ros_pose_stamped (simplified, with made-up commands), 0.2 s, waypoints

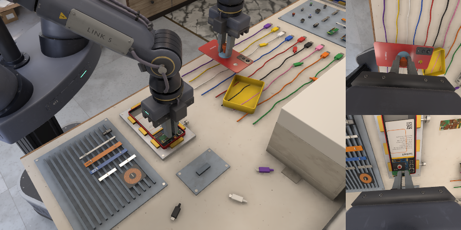R 550 -83 849, 1 0 -100, 46 89 1, 8. L 592 235 879, 0 0 -100, 89 -46 0, 18. Camera 738 -457 1372, -29 60 -75, 92 39 -5
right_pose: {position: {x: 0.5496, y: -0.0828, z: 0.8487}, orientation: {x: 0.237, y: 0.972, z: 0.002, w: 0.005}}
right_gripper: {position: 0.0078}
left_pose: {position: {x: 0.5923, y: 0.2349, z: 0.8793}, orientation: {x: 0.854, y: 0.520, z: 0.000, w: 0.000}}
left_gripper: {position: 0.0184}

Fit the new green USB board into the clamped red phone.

right_pose: {position: {x: 0.4988, y: -0.0558, z: 0.8481}, orientation: {x: 0.238, y: 0.971, z: 0.001, w: 0.003}}
right_gripper: {position: 0.0000}
left_pose: {position: {x: 0.5925, y: 0.2347, z: 0.8794}, orientation: {x: 0.854, y: 0.520, z: 0.001, w: 0.000}}
left_gripper: {position: 0.0003}
